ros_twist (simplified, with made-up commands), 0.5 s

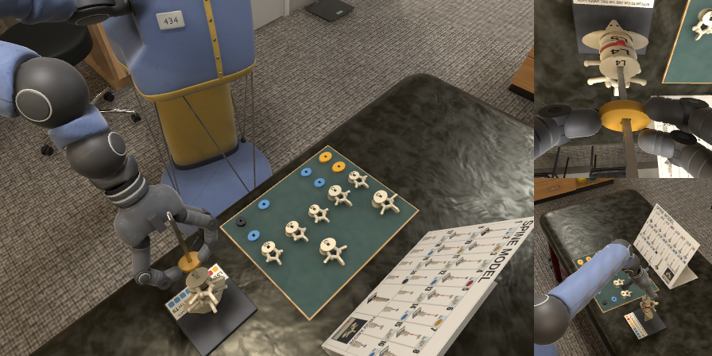R 779 -211 932, 38 24 -89, -33 94 11, 33, tips 0 -30 159, 15 28 160, -15 25 159. Base. Camera 1097 -185 1551, -56 23 -79, 41 91 -3

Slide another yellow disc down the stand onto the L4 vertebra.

twist: {linear: {x: -0.001, y: -0.001, z: -0.113}, angular: {x: 0.00, y: 0.00, z: 0.00}}
gripper: {position: 0.019}
thumb: {thumb_x: 0.000, thumb_y: 0.000, thumb_z: 0.000}
index: {index_x: 0.000, index_y: 0.000, index_z: 0.000}
middle: {middle_x: 0.000, middle_y: 0.000, middle_z: 0.000}
cmd_vel: {linear: {x: 0.000, y: 0.000}, angular: {z: 0.000}}
